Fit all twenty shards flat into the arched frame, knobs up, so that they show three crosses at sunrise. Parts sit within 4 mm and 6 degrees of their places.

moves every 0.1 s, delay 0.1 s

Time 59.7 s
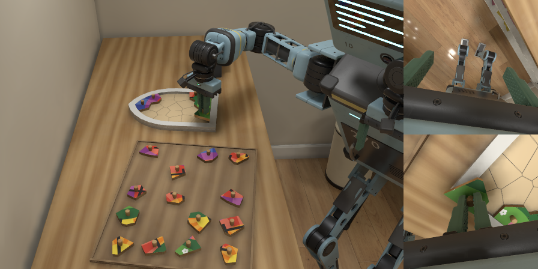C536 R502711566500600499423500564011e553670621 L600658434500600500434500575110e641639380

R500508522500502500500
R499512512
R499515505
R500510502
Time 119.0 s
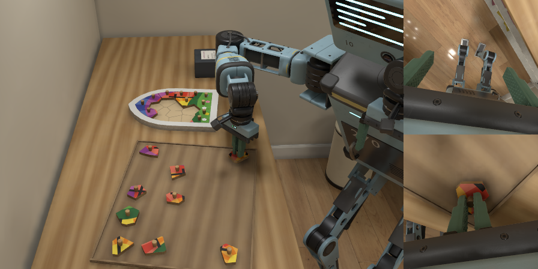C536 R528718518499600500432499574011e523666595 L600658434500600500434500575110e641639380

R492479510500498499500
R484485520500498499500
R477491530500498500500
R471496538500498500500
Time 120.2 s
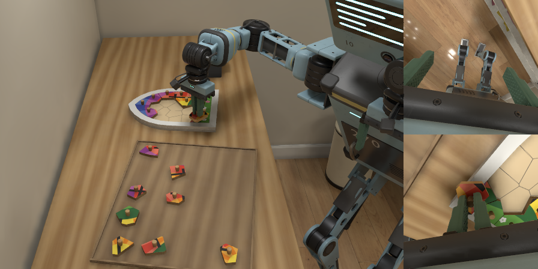C536 R493711565500600499425501567011e547666618 L600658434500600500434500575110e641639380

R467500543501497501500e501500501
R466500543500497501500e497500498
R466500542500498501500e494499496
R468500540501498500500e491499494
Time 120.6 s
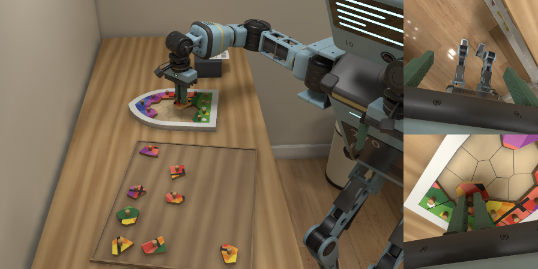C536 R479711584500600499423501564011e547666617 L600658434500600500434500575110e641639380

R471500536501497501500
R477504528
R484508519501498501500
R491512510
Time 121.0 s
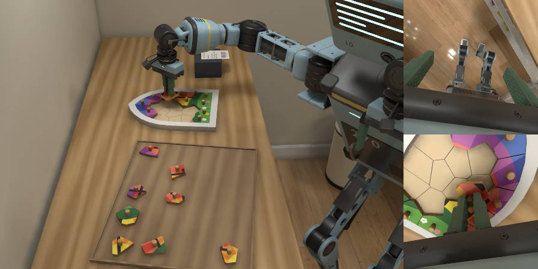C536 R469713597500600500421500561011e543665615 L600658434500600500434500575110e641639380

R496514504
R499510501
hold
hold
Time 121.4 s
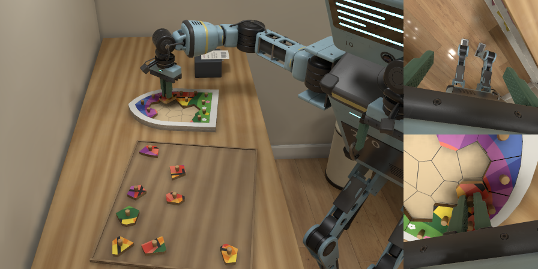C536 R468717598500600500421500561011e543665614 L600658434500600500434500575110e641639380

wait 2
R499502500500499500500
R499504500
R500505500
R500505500
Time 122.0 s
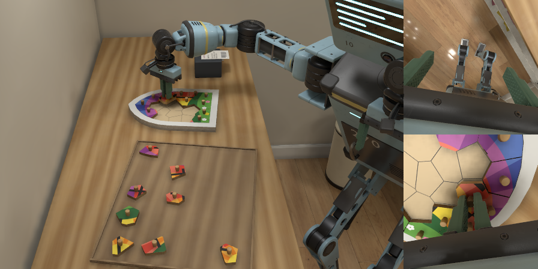C536 R468718598500600500420500560011e543665614 L600658434500600500434500575110e641639380

R500505500
R500505500
R500504501
R501503502
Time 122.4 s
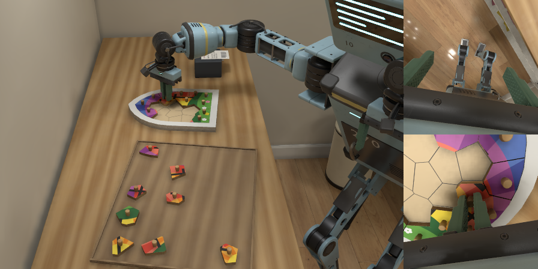C536 R468720598500600500420500560011e543665614 L600658434500600500434500575110e641639380

R501502502
hold
hold
R500500500500500500516
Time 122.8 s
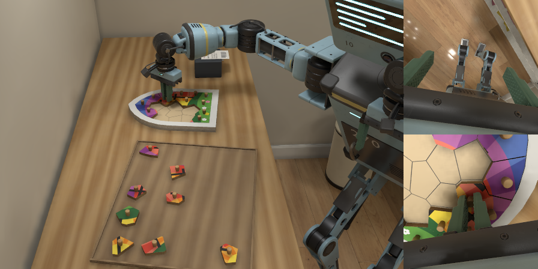C536 R468721599500600500420500560011e543665615 L600658434500600500434500575110e641639380

hold
hold
hold
R500499500
R500491500
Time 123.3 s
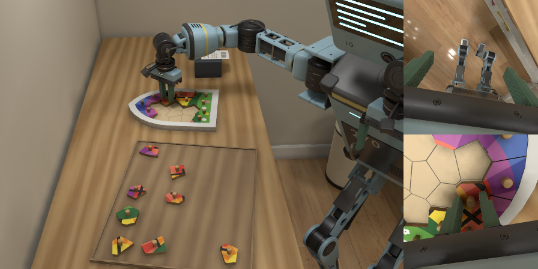C536 R468721599500600500420500560027e543665615 L600658434500600500434500575110e641639380

R499484498
R499485491
R498489482500499500500
R496494469
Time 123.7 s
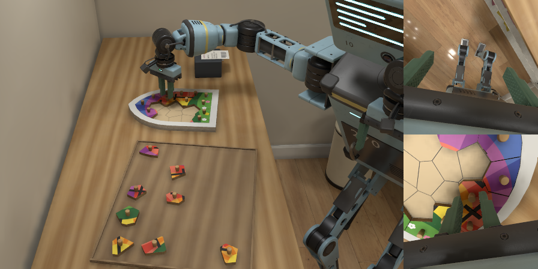C536 R468716597500600500420500560027e542665614 L600658434500600500434500575110e641639380

R494498458
R494500450
R493500447500499500500
R493500445
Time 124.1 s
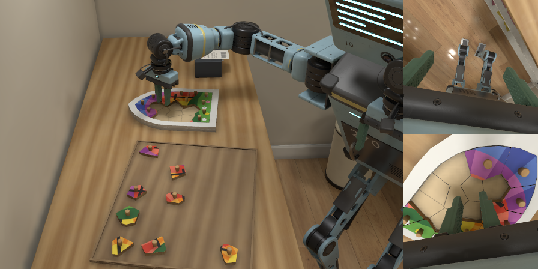C536 R465714577500600500419499559027e534665607 L600658434500600500434500575110e641639380

R493500445
R493500445
R493500445500499500500e476497470
R494500445e478494468
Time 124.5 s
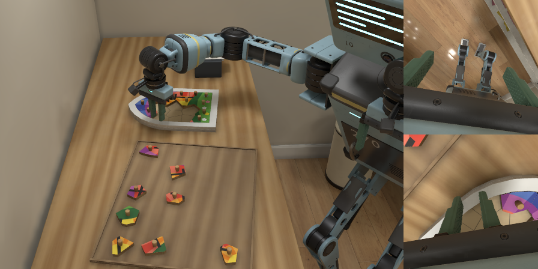C536 R462714553500600501419499559027e523665594 L600658434500600500434500575110e641639380

R493499445e479498464
R493500446e480500462
R494500446499499500500e482498461
R493499445499499500500
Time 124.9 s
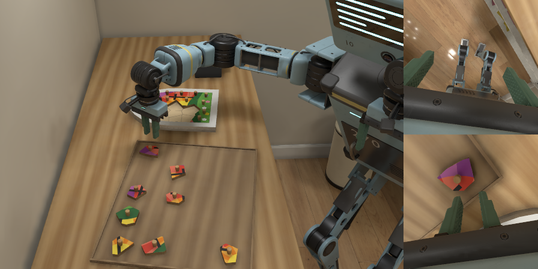C536 R458714529500600500419500558027e514664578 L600658434500600500434500575110e641639380

R494500445500499500500
R494500445
R493500446
R493500447
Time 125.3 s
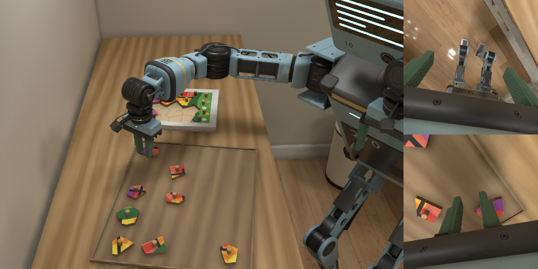C536 R455714505500600500418500557027e509663556 L600658434500600500434500575110e641639380

R494501450500499500500
R495504458
R496506467
R497507479
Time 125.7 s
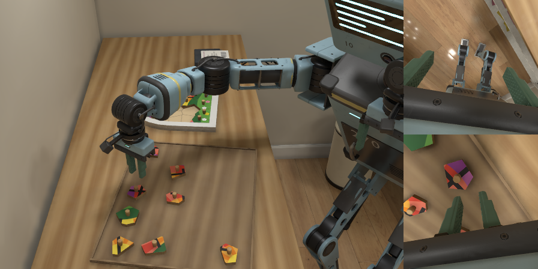C536 R453715485501600500417501556027e509664534 L600658434500600500434500575110e641639380

R498506488
R499504495
hold
hold
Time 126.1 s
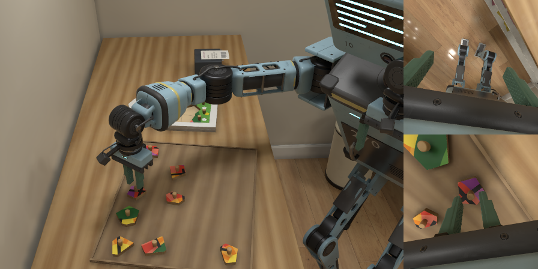C536 R452718480500600500417500556027e510665530 L600658434500600500434500575110e641639380

hold
R500504501
R500509501
R500511501
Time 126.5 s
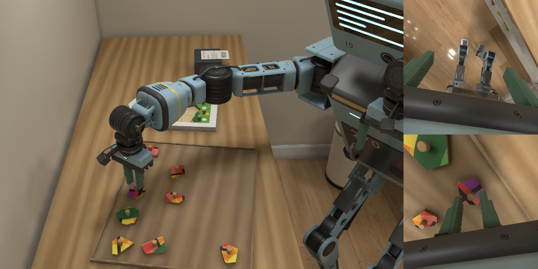C536 R452718480500600500417500556027e510665530 L600658434500600500434500575110e641639380

R500510501
R500507500
R500504500
hold
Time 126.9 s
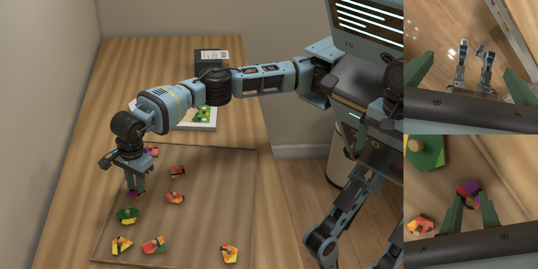C536 R452722481500600500417500556027e510667531 L600658434500600500434500575110e641639380

hold
R500500500500499500480
hold
hold
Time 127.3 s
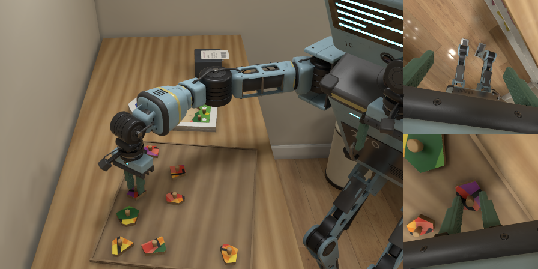C536 R452723481500600500417500556020e510667531 L600658434500600500434500575110e641639380

hold
hold
hold
R500490500500500500496
R500480501
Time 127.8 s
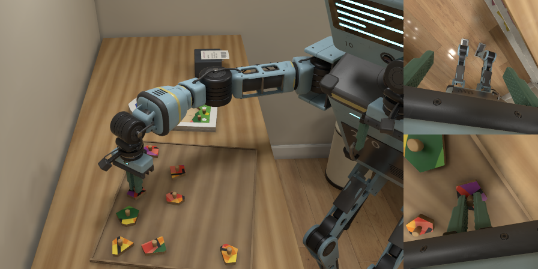C536 R452722481500600500417500556011e510666531 L600658434500600500434500575110e641639380

R500475505
R501478512
R501484525
R501491538500499500500
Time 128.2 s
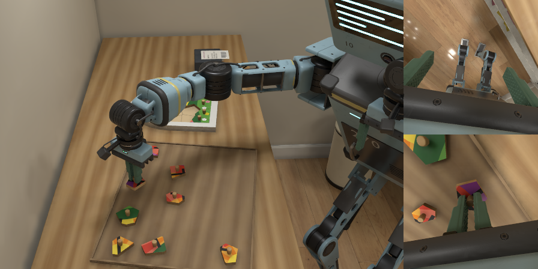C536 R452712484500600500417500555011e509662538 L600658434500600500434500575110e641639380

R502497547
R503499552
R503500554500499499500
R502500554
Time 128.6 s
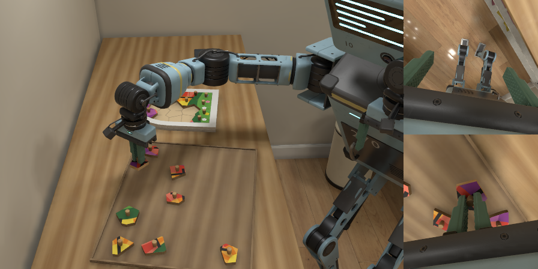C536 R453711503499600500416499555011e509663555 L600658434500600500434500575110e641639380

R502500554
R502500555500499500500
R503500555e514498541
R503500554
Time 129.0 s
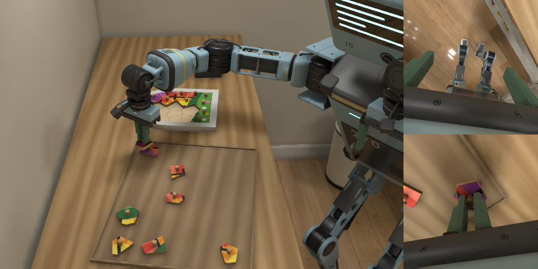C536 R455711529499600500415500553011e515663580 L600658434500600500434500575110e641639380

R502500553500499500500
R502500554
R503500555500499499500
R503500555
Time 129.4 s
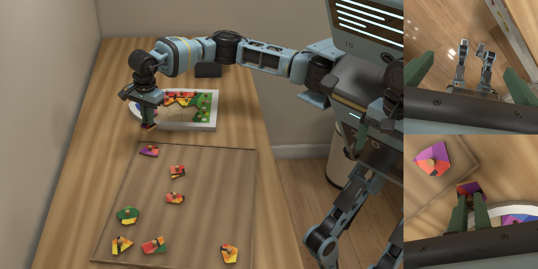C536 R456711553500600500415500552011e523664594 L600658434500600500434500575110e641639380

R502500554501499500500
R502500553
R502501551
R502501546500499500500
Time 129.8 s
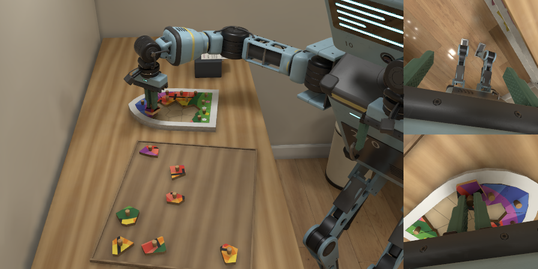C536 R457711574500600500414500551011e528665601 L600658434500600500434500575110e641639380

R502504535
R501508524
R500512514
R500514506
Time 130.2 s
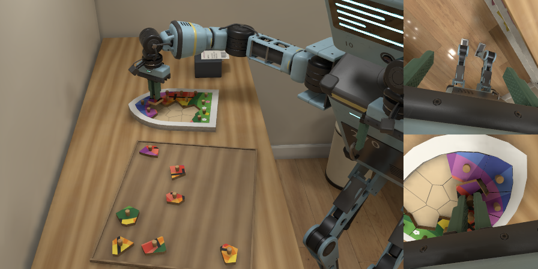C536 R458713590500600500414500550011e533665606 L600658434500600500434500575110e641639380

R501510502
hold
R500500500
hold
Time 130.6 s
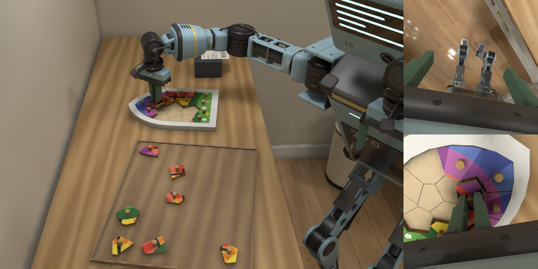C536 R458717591500600500414500550011e533666607 L600658434500600500434500575110e641639380

hold
R500501499500499500500
R500503499
R500505500
R499505500
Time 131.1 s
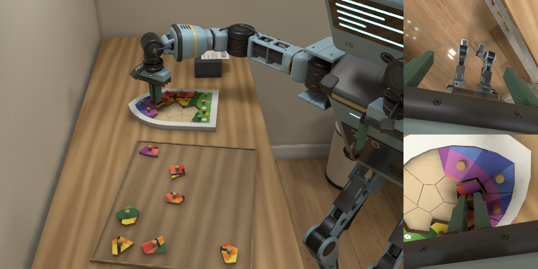C536 R458718591500600500413500550011e533666606 L600658434500600500434500575110e641639380

R500505500
R500505500
R499505501
R498504500
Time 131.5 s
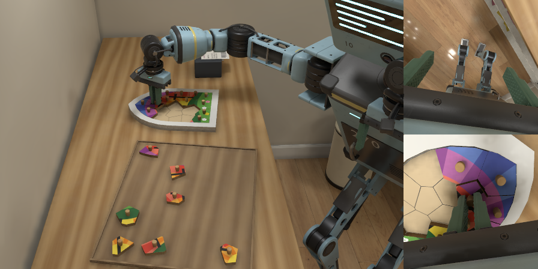C536 R458720591500600500413500550011e533666606 L600658434500600500434500575110e641639380

R498502500
R499501500
R500501500
hold
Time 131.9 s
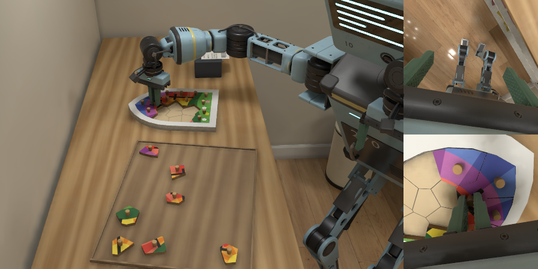C536 R458721591500600500413500550011e533666606 L600658434500600500434500575110e641639380

hold
R500500500500500500516
hold
hold
hold
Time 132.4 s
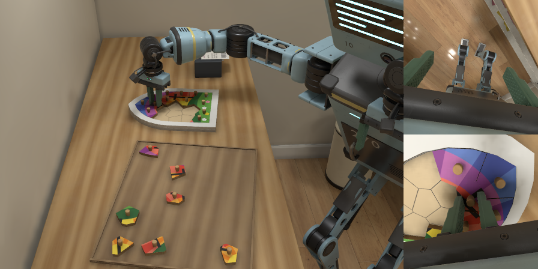C536 R458721591500600500413500550027e533666606 L600658434500600500434500575110e641639380

R500498500
R500486500500499500500
R500474499500498500500
R501475492500497500500
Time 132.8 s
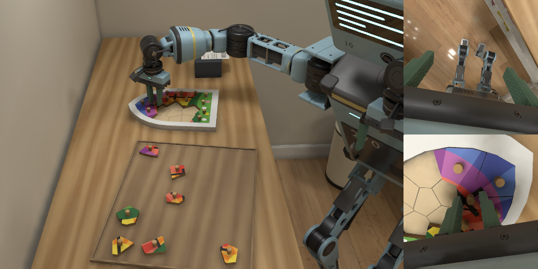C536 R458717591500600500413500549027e533665606 L600658434500600500434500575110e641639380

R501483482500496500500
R501491469500496500500
R500496458500496500500
R501500450500495500500
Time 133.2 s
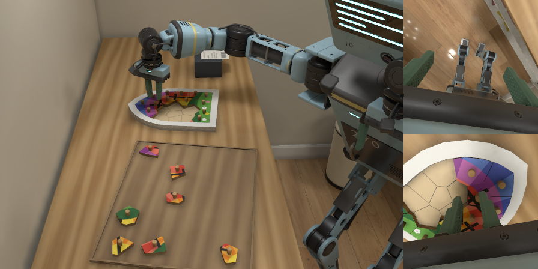C536 R458710581499600500410500544027e530665603 L600658434500600500434500575110e641639380

R502500447500495500500e485497483
R502500446500495500500e484496481
R501500445500495500500e482496478
R501501445500496499500
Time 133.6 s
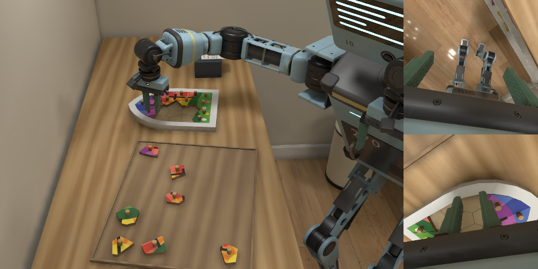C536 R458710558499600500407499537027e523664594 L600658434500600500434500575110e641639380

R501499445500496500500
R502500445500495500500
R502500446499495500500
R501500445499495500500
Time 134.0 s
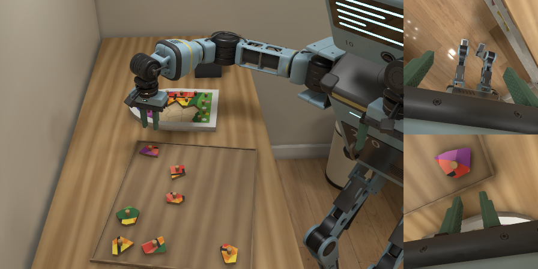C536 R459710534500600501405500530027e516663581 L600658434500600500434500575110e641639380

R501500446500495500500
R502500447500495500500e487495460
R502500450500496500500
R501499458500496501500
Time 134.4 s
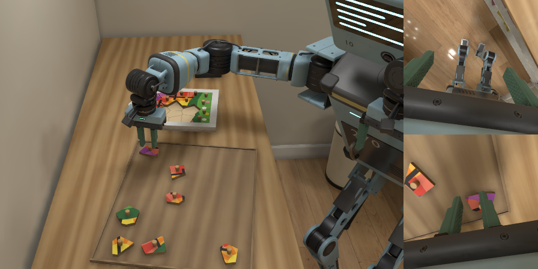C536 R459710511500600500403500523027e510662564 L600658434500600500434500575110e641639380

R501500467500496501500
R500500479499497500500
R500500488499498500500
R500500495
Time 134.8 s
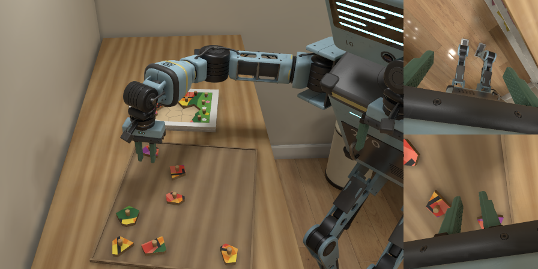C536 R459710498500600500402500519027e509662556 L600658434500600500434500575110e641639380

R500500498500499500500
R500500500
hold
B501500500
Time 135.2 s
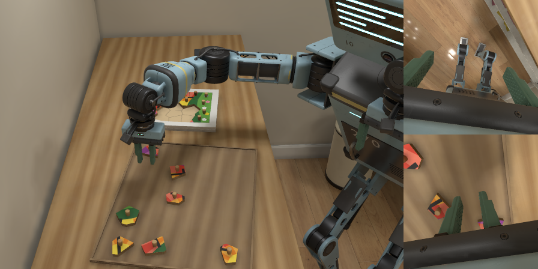C536 R459710497500600500401500517027e509662555 L600658434500600500434500575110e641639380

B506504500
B516512500
B528520499
B538526499
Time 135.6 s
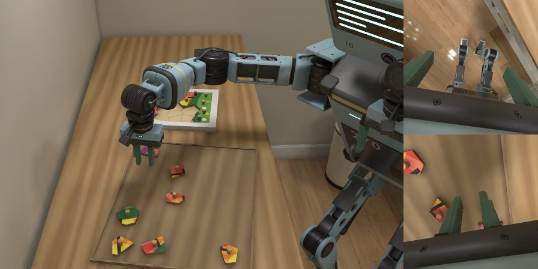C536 R457710491500600500402500517027e507662548 L598658428500600500434500575110e639639373

B544530499
B545531500
B542529500
B537525499
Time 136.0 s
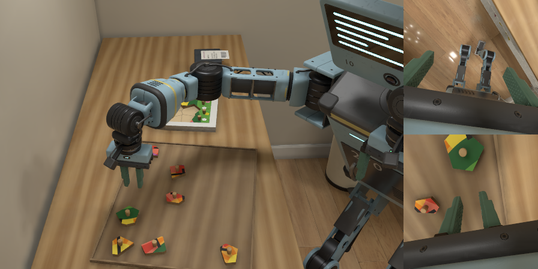C536 R451710467500600500402500517027e501662525 L592658404500600500434500575110e633639350

B529520499
B518513500
hold
hold
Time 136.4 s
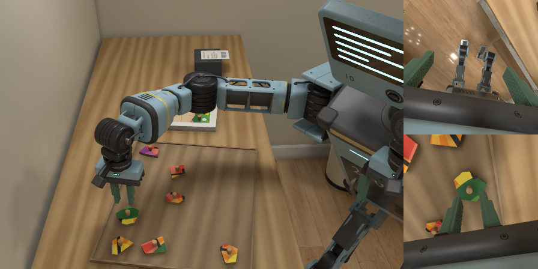C536 R449711456500600500402500518027e499662515 L589659393500600501434500575110e630639340

hold
hold
hold
hold
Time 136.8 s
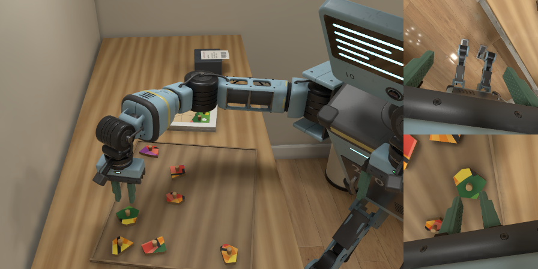C536 R449710458500600500402500518027e499662516 L589658394500600500434500575110e631639340

hold
R500502500
R501511499
R501521498
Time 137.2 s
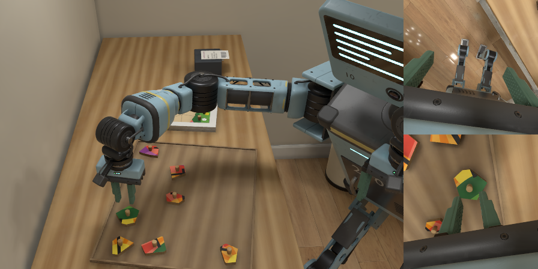C536 R449712457500600500402500518027e499663515 L589658394500600500434500575110e631639340

R501526499
R501525500
R500517500
R500508500
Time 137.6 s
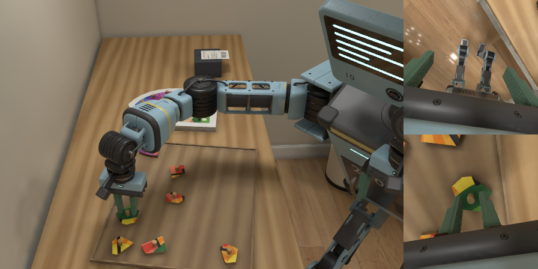C536 R449722457500600500402500518027e499667516 L589658394500600500434500575110e631639340

hold
hold
R500500500500500500479
hold
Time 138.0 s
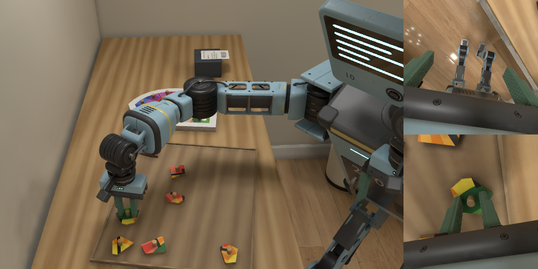C536 R449723457500600500402500518027e499667516 L589658394500600500434500575110e631639340

hold
hold
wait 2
R500490500
R500480501500501500500
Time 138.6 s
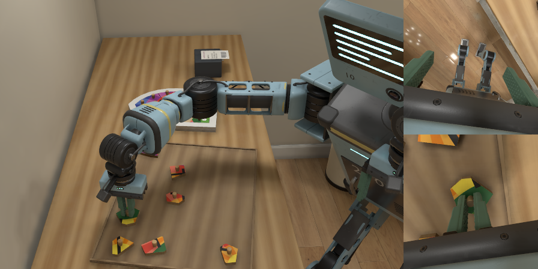C536 R449722457500600500402500518011e499666516 L589658394500600500434500575110e631639340

R501476505500505500500
R504478512500510500500
R507484524500514500500
R511491536500516500500
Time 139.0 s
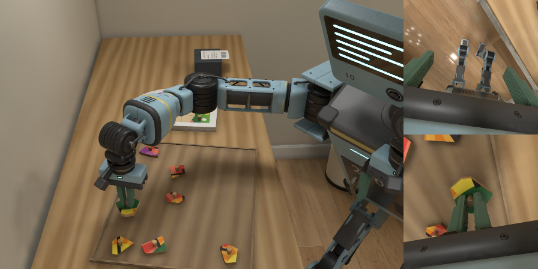C536 R450714460500600500403500525011e499664518 L589658394500600500434500575110e631639340

R513496544500517499500
R515499549500517499500
R516501551500517499500
R516500551500517500500
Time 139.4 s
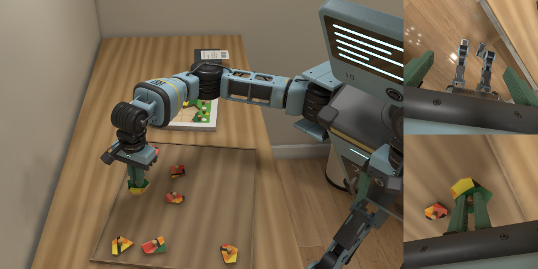C536 R457711480499600500414500551011e506664542 L589658394500600500434500575110e631639340

R516500552500518499500
R516500551500517499500
R516500551500517499500
R516500551500517500500
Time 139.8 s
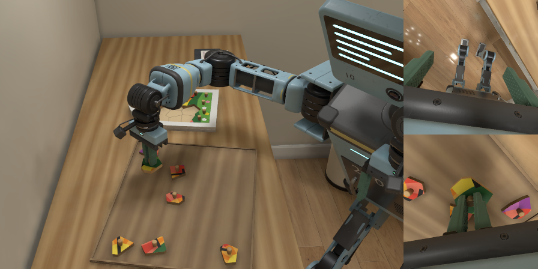C536 R464711503500600500430500572011e518665561 L589658394500600500434500575110e631639340

R515501551500517500500
R515500551500517500500
R516500552500517499500e533503528
R516500551500517499500e533506525
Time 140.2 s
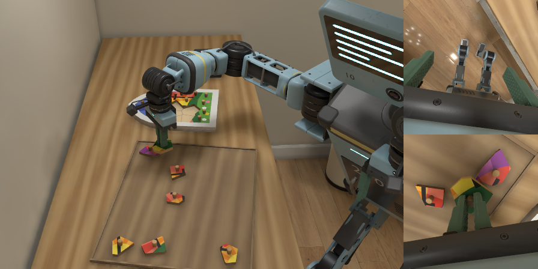C536 R471711525499600500452500587011e533665574 L589658394500600500434500575110e631639340

R516500551500517500500e534505522
R516500551501517500500e533502519
R516501552501517499500e533503517
R516500552500517500500
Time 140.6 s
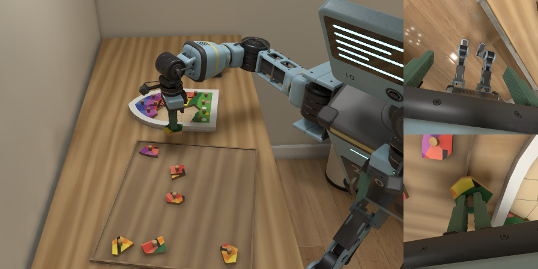C536 R479711548500600500476500597011e548667583 L589658394500600500434500575110e631639340

R516500551500517500500
R516500551500517500500e529501510
R515500548500517500500e524504507
R513501543500517500500
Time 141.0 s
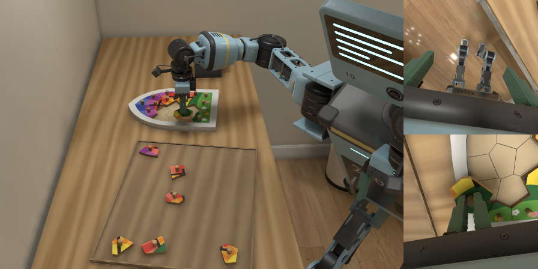C536 R486711570500600499502501600011e561667588 L589658394500600500434500575110e631639340

R510503533501516500500
R507506523501514500500
R504512513500510500500
R502514506500506500500
